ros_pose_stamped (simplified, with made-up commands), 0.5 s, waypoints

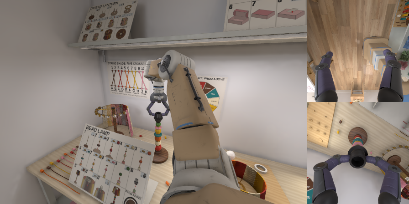R 260 -694 285, 0 0 -100, 94 34 0, 32, tips 0 -25 130, 0 24 130. L 435 362 296, 0 0 -100, 0 -100 0, 126, tips 0 75 146, 0 -74 147. Base. Head -69 19. Camera 56 -88 594, 34 -88 -33, -93 -36 0
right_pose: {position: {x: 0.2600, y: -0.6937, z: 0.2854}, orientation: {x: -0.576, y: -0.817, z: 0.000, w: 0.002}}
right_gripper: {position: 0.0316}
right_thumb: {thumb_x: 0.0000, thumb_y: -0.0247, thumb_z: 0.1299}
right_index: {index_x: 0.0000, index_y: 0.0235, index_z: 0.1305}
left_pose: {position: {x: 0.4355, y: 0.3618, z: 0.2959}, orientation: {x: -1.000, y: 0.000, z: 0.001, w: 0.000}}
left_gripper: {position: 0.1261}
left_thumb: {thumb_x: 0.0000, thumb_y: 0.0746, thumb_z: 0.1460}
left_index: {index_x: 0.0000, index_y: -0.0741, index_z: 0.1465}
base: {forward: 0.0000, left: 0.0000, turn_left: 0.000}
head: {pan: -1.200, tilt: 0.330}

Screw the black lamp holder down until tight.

right_pose: {position: {x: 0.2612, y: -0.6951, z: 0.2845}, orientation: {x: -0.906, y: -0.424, z: 0.000, w: 0.003}}
right_gripper: {position: 0.0170}
right_thumb: {thumb_x: 0.0000, thumb_y: -0.0117, thumb_z: 0.1242}
right_index: {index_x: 0.0000, index_y: 0.0031, index_z: 0.1200}
left_pose: {position: {x: 0.4359, y: 0.3618, z: 0.2958}, orientation: {x: -1.000, y: 0.000, z: 0.001, w: 0.000}}
base: {forward: -0.0001, left: 0.0000, turn_left: 0.000}
head: {pan: -1.200, tilt: 0.333}
